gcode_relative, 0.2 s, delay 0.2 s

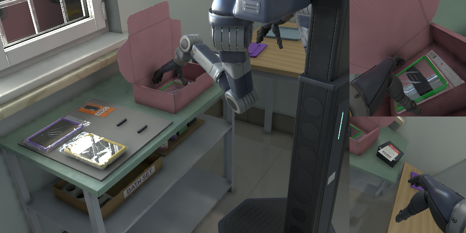R 342 -362 141, 0 0 -100, 100 0 0, 96, tips 15 -12 123, 21 106 124, 4 106 125, -13 107 122, -28 104 102. L 520 66 45, 0 0 -100, -98 -21 0, 96, tips 15 27 114, 21 -121 114, 4 -121 116, -12 -122 112, -28 -117 93. Base. Camera -588 1017 747, 66 -56 -51, -68 -73 -7

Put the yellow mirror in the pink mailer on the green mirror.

T2 G91 G1 X-8.4 Y13.7 Z31.9 A0.1 B-0.1 C3.0 S96.0
T2 M100 (thumb) 1.0 4.1 -3.3
T2 M100 (index) 0.0 -4.0 -3.5
T2 M100 (middle) 0.0 -4.8 -3.7
T2 M100 (ring) 0.0 -4.0 -4.0
T2 M100 (little) -1.4 -3.4 -4.4
